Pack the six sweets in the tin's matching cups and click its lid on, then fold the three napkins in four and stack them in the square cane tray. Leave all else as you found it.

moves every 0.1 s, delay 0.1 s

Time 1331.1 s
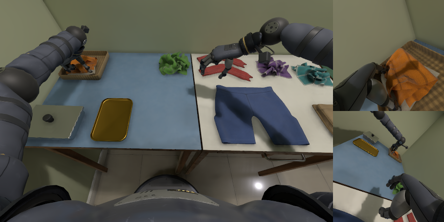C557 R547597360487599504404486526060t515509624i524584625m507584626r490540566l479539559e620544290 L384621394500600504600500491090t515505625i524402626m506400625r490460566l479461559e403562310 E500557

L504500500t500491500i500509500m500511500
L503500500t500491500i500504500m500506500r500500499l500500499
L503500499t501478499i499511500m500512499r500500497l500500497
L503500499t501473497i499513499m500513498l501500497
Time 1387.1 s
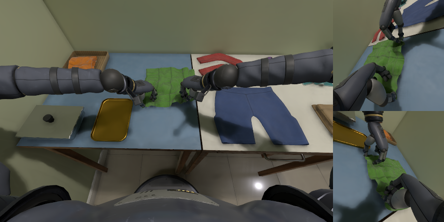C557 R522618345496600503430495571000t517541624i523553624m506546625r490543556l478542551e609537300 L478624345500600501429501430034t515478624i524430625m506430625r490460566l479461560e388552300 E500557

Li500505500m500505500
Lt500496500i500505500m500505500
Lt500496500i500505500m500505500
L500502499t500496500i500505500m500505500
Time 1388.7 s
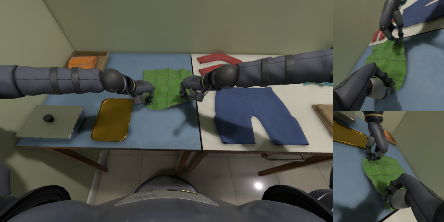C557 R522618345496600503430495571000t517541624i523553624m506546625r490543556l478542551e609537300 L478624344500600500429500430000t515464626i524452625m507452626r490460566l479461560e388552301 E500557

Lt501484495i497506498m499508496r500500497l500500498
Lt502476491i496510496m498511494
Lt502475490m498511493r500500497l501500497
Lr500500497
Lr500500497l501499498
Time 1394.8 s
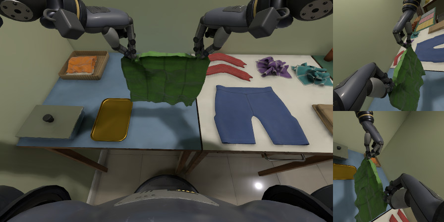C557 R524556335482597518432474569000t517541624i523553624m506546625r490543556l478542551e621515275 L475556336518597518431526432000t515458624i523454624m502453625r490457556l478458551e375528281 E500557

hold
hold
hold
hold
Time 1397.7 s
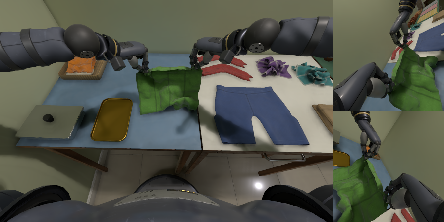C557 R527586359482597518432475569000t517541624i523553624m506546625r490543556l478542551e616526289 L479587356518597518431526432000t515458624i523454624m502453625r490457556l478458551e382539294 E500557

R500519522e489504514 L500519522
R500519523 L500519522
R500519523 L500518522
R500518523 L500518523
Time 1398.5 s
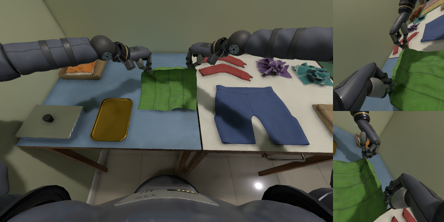C557 R527602380482597518432474569000t517541624i523553624m506546625r490543556l478542551e606536302 L479604376518597518431526432000t515458624i523454624m502453625r490457556l478458551e392546303 E500557

R500515519e491519510 L500514520
R501511516e493515507 L500510516
R500507510 L500506510
R500504505 L499503506
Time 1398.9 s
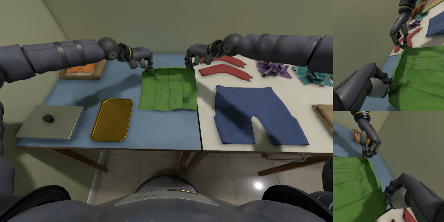C557 R527608387482597518432475569000t517541624i523553624m506546625r490543556l478542551e603543305 L479609383518597518431526432000t515458624i523454624m502453625r490457556l478458551e396549306 E500557

R500501502
L500500500
hold
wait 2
R500498497 L500499498
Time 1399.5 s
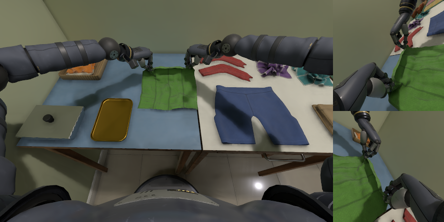C557 R527609388482597518432474569000t517541624i523553624m506546625r490543556l478542551e602543306 L479609384518597518431526432000t515458624i523454624m502453625r490457556l478458551e396549307 E500557

R500497494 L500497495
R500494488 L500494490
R500491482 L499491485
R500490477e508480491 L499489482
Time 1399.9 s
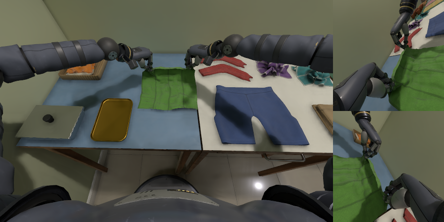C557 R527606383482597518432474569000t517541624i523553624m506546625r490543556l478542551e605539304 L479607380518597518431526432000t515458624i523454624m502453625r490457556l478458551e394548305 E500557

R499490474e510483489 L499489479
R499491473e514493487 L499493478
R499495473 L500497477
R500501473 L500501477
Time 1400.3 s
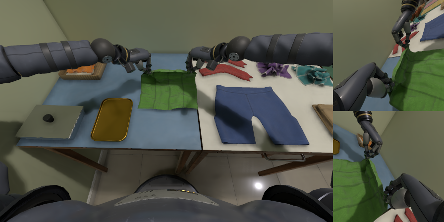C557 R527602371482597519432474569000t517541624i523553624m506546625r490543556l478542551e610534298 L478604370518597519431526432000t515458624i523454624m502453625r490457556l478458551e388546301 E500557

R500505472 L499505477
R499507472 L499507477
R499509473 L499508478
R499510474 L499510479
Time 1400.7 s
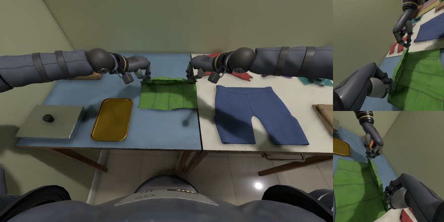C557 R527605359482597518432474569000t517541624i523553624m506546625r490543556l478542551e617540293 L478606360518597519431526432000t515458624i523454624m502453625r490457556l478458551e384550296 E500557

R499512475 L499511479e493507492
R499514475 L499512479e493506492
R499514477 L500512481
R499512481 L500511484
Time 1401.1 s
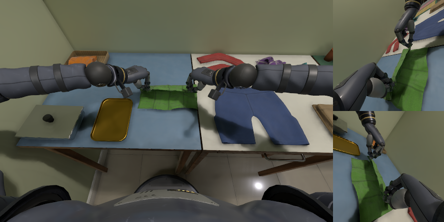C557 R526611348482597518432474569000t517541624i523553624m506546625r490543556l478542551e621547289 L478612351518597518431526432000t515458624i523454624m502453625r490457556l478458551e381554293 E500557

R499510485 L499509488
R499507490 L499506492
R500504494 L500504495
R500502497 L500502497
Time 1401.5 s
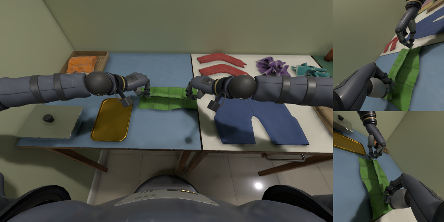C557 R526614343482597518432474569000t517541624i523553624m506546625r490543556l478542551e622551287 L477615347518597518431526432000t515458624i523454624m502453625r490457556l478458551e380556291 E500557

hold
hold
R500500499 L500500499499500500500
R500501497499500499500 L500501497
R500501495 L500501494499500501500
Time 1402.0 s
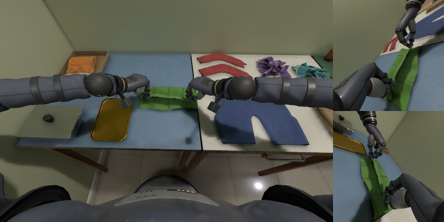C557 R526615343482597518432475569000t517541624i523553624m506546625r490543556l478542551e622551287 L477615347518597518431525432000t515458624i523454624m502453625r490457556l478458551e379556291 E500557

R500502494498500498500 L500502491498500502500
R500503493497500497500 L500502488498500503500
R499502492497500497500 L500502488498500503500
R499502492498500498500 L500503490497500503500
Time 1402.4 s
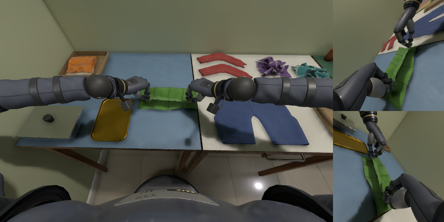C557 R526616340485598515431479570000t517541624i523553624m506546625r490543556l478542551e621550287 L477616342515598515431521431000t515458624i523454624m502453625r490457556l478458551e379556291 E500557

R499502494498500498500 L500502491
R500502496 L500501494499500501500
Re499495502 L500501497499500501500
R500500499 L500500498
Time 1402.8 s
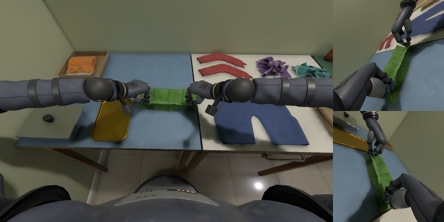C557 R526617337488598512431483570000t517541624i523553624m506546625r490543556l478542551e621549288 L477617339513598512430518431000t515458624i523454624m502453625r490457556l478458551e379556291 E500557

hold
hold
hold
R500498501 L500499502
R500496503501500501500 L500496504501500499500
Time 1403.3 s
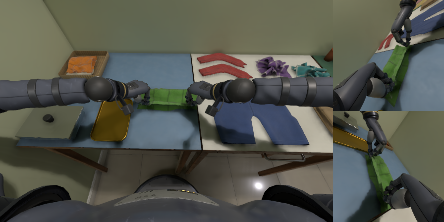C557 R526616337488598512431483570000t517541624i523553624m506546625r490543556l478542551e621548288 L477616339512599512430517431000t515458624i523454624m502453625r490457556l478458551e379556291 E500557

R500493506502500502500 L500493506502500498500
R501491509503500503500 L499491509503500497500
R501489512504500503500 L499489512504500496500
R501490515504500503500 L499490515504500496500
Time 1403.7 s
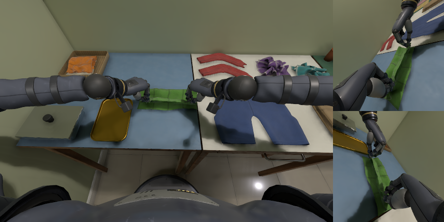C557 R526613341484597516431478569000t517541624i523553624m506546625r490543556l478542551e622548287 L477613342516597515431522432000t515458624i523454624m502453625r490457556l478458551e378555290 E500557

R501494517502500502500 L500494517
R500498517 L501498517
R500506508498500498500 L501505510498500502500
R499512496496500496500 L500511501497500504500e507496508
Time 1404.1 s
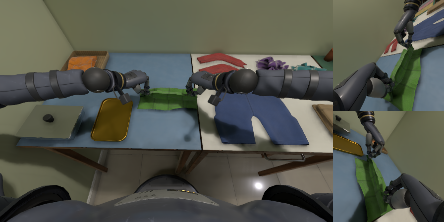C557 R526611348482597518432475569000t517541624i523553624m506546625r490543556l478542551e620547289 L477611349518597518431525432000t515458624i523454624m502453625r490457556l478458551e380554292 E500557

R499511491497500497500 L500512494497500504500
R499508491498500498500 L500509492497500503500
R500506494498500498500 L500506494498500502500
R500504496 L500504497
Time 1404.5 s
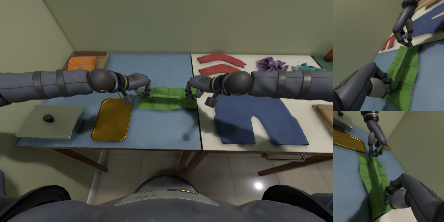C557 R526616344487598513431481570000t517541624i523553624m506546625r490543556l478542551e619548291 L477616347513598513430518431000t515458624i523454624m502453625r490457556l478458551e382554294 E500557

hold
R500500499
hold
hold
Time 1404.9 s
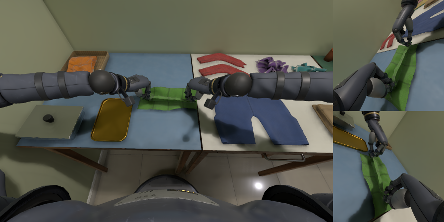C557 R526617343487598513431482570000t517541624i523553624m506546625r490543556l478542551e619548291 L477617346513598513430518431000t515458624i523454624m502453625r490457556l478458551e382554294 E500557

R500500499499500499500 L500500499499500501500
R500501498 L500501497
R500502495 L500502494499500501500
R500503493499500499500 L500503492
R500503493 L500503492499500501500
